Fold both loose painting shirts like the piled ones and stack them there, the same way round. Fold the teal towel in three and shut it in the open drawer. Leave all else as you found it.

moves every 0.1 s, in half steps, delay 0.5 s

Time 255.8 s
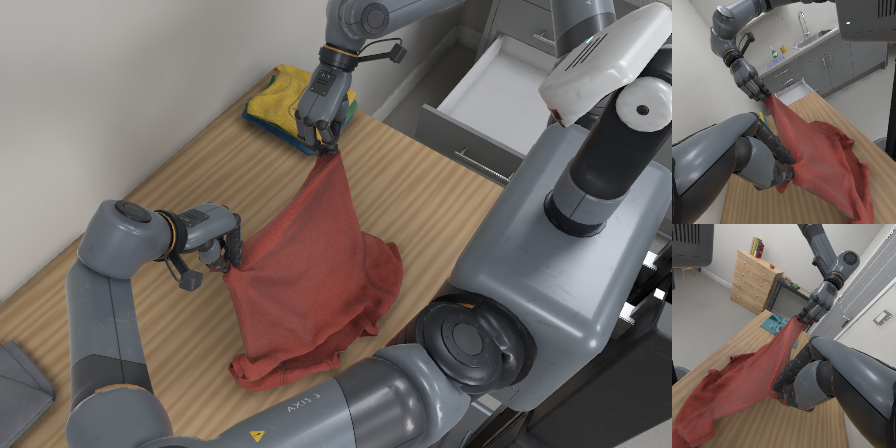C556 R504691412510598486441495420000t512543622i523546623m506554627r487548621e596626460 L467691356517599497450506413000t513463624i524451624m506448626r487452621e475621261

L502496499
hold
R499500498
hold
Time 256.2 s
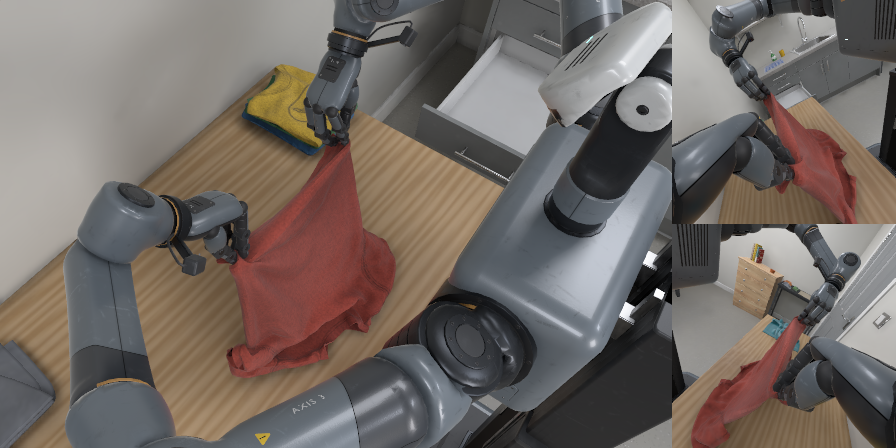C556 R508684412513598484441495420000t512543622i523546623m506554627r487548621e600624459 L471684356519598494449505414000t513463624i524451624m506448626r487452621e476620261

R502496499 L500498500e502490504
R500488500e499488498 L500488500e501482502
R500476500e497474499 L500476500e500476500
R500466500e500464500 L499466498e500466500
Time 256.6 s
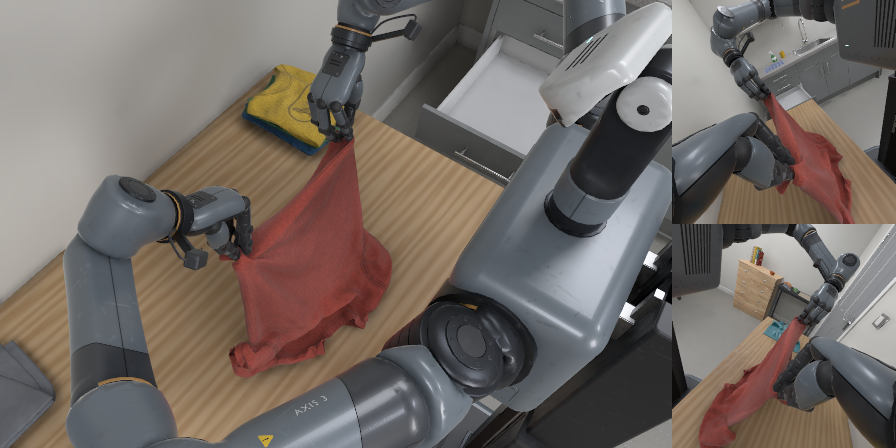C556 R509682412514598483440494420000t512543622i523546623m506554627r487548621e601623459 L472682356520598494450505414000t513463624i524451624m506448626r487452621e476619261

R502456499e500460500 L500454500e502458499
R502448499e502458499 L502448499e502458499
R501452502e500458500 L502452499e502460499
R501460502e500460500 L502460499e500460500
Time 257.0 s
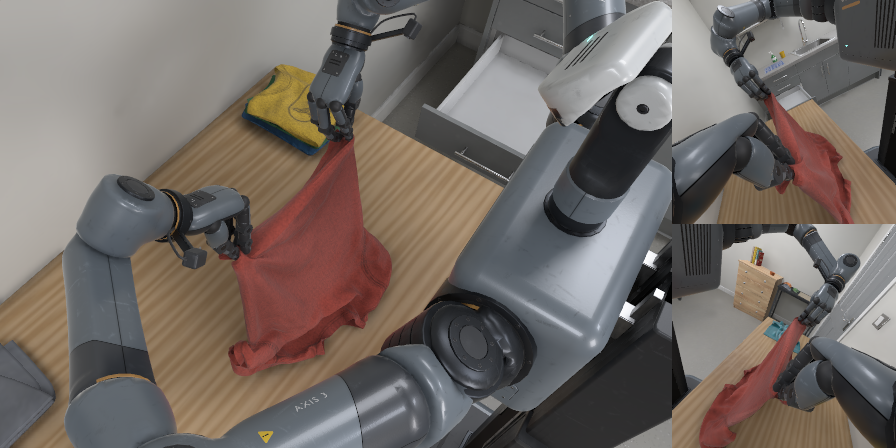C556 R509681412514598483441494420000t512543622i523546623m506554627r487548621e601622458 L471681356520598494449505414000t513463624i524451624m506448626r487452621e476617261

R500460500e498460501 L500460500e498460501
R500458500e498458501 L500460500e498458501
R500456500e498456501 L500456500e500454500
R500454500e500454500 L500452500e501454502
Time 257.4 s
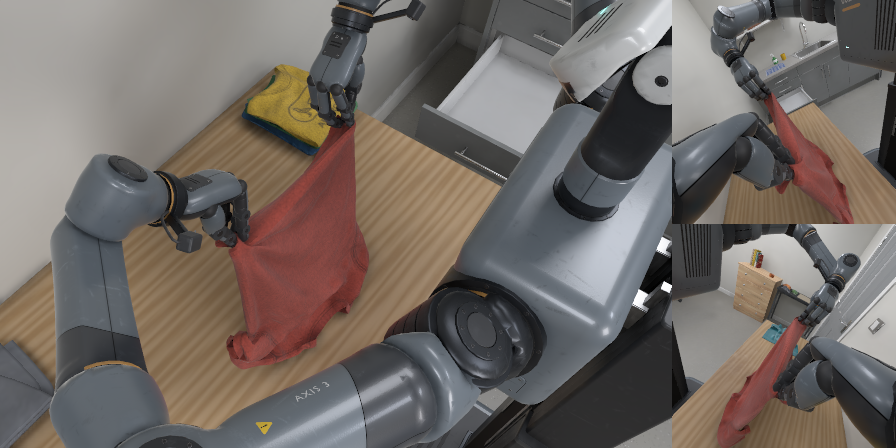C556 R509673412514598483441494420000t512543622i523546623m506554627r487548621e601614458 L471673356520598494450506414000t513463624i524451624m506448626r487452621e476609261

R500456500e499456498 L500454500e500456500
R502460499e500460500 L502460499e500460500
R500460500e500460500 L500460500e500460500
R500460500e498460501 L500462500e500460500
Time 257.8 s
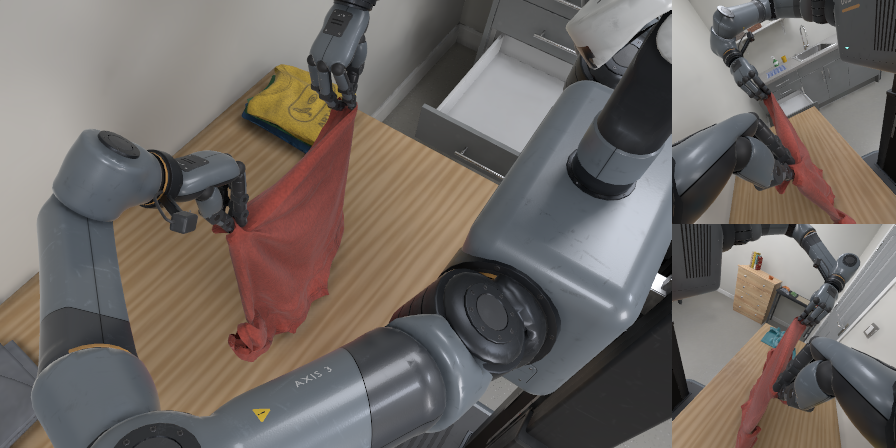C556 R509662412514598483441494420000t512543622i523546623m506554627r487548621e601605458 L471663356520598494450505414000t513463624i524451624m506448626r487452621e476600261

R500458500e498458501 L500460500e500458500
R502462499e498458501 L500462500e498458501
R500470500e498460501 L500470500e499460503
R500484500e498476501 L502484499e498474501
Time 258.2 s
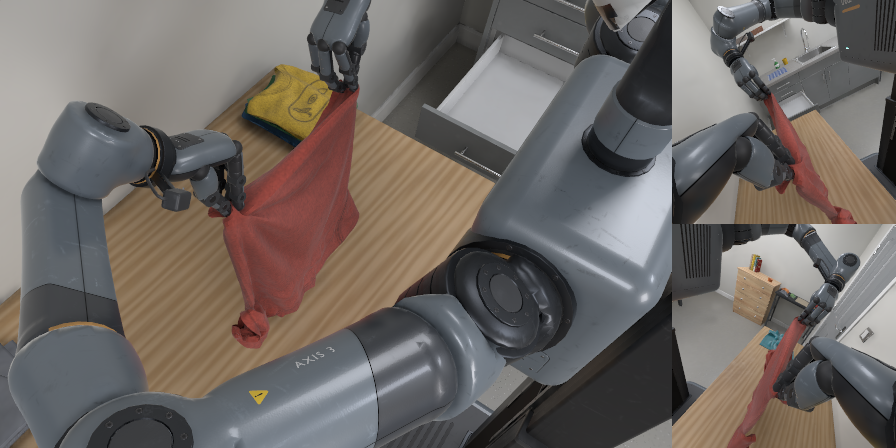C556 R509653412514598483441494420000t512543622i523546623m506554627r487548621e601595458 L472653356520598494449505414000t513463624i524451624m506448626r487452621e476591261

hold
hold
L498498501
hold
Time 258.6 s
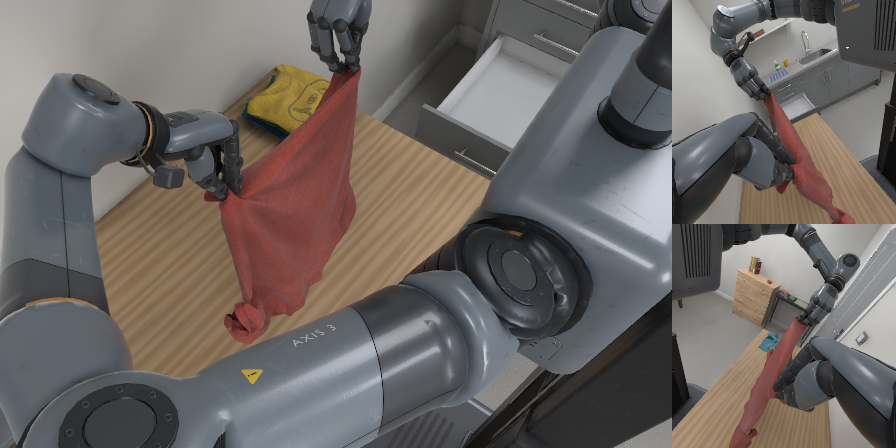C556 R509644412514598483441494420000t512543622i523546623m506554627r487548621e601586458 L471645356520598494450505414000t513463624i524451624m506448626r487452621e476582261

R502498499
hold
hold
hold
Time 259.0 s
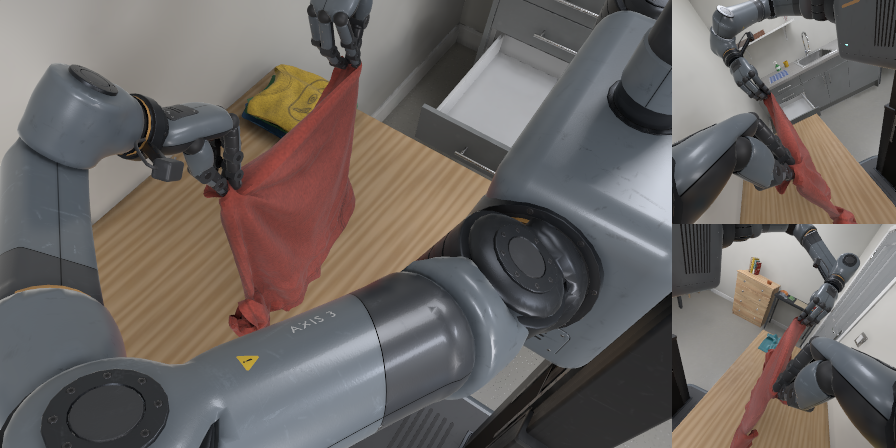C556 R509643412514598483441494420000t512543622i523546623m506554627r487548621e601583459 L472643356520598494449505414000t513463624i524451624m506448626r487452621e476578261

hold
hold
hold
hold
